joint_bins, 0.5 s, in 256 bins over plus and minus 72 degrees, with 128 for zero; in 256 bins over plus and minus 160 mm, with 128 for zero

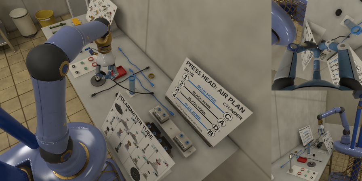R joints -22 16 21 99 -11 78 50, 369 226 325, -9 -20 -98, 99 -7 -8, 4, tips 0 -8 133, 13 7 134, -7 4 133. Torso joints 593. Base. Camera 202 -321 982, 30 51 -81, 86 -50 0

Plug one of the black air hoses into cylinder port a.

134 125 117 106 129 149 149 2 128 128 128 128 128 128 128 128 128 128 128 128 128
